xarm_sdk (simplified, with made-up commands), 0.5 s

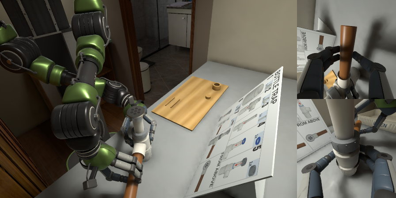R 518 113 86, 88 -34 -34, -36 -93 0, 49, tips 0 -32 145, 12 34 146, -12 34 146. L 622 20 88, 41 49 -77, -50 -58 -64, 24, tips 0 21 144, 12 -21 146, -12 -21 146. Base. Camera 890 -50 544, -70 40 -59, 55 83 -10
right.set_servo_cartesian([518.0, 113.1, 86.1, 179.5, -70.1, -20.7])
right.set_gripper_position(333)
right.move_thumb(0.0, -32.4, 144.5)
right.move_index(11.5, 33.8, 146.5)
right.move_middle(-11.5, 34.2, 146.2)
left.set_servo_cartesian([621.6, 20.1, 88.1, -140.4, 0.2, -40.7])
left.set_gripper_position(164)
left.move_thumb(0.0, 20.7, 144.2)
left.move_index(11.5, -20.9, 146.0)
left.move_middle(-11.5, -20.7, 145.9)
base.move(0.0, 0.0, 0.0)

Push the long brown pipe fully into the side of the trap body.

right.set_servo_cartesian([518.3, 112.4, 85.4, 179.8, -70.1, -21.0])
right.set_gripper_position(234)
right.move_thumb(0.0, -1.1, 133.5)
right.move_index(11.5, 5.2, 137.7)
right.move_middle(-11.5, 5.5, 137.5)
left.set_servo_cartesian([599.4, 40.0, 87.7, -140.4, 0.4, -40.6])
left.set_gripper_position(66)
left.move_thumb(0.0, -6.8, 131.2)
left.move_index(11.5, 5.5, 134.4)
left.move_middle(-11.5, 5.8, 134.3)
base.move(0.2, 0.1, 0.0)
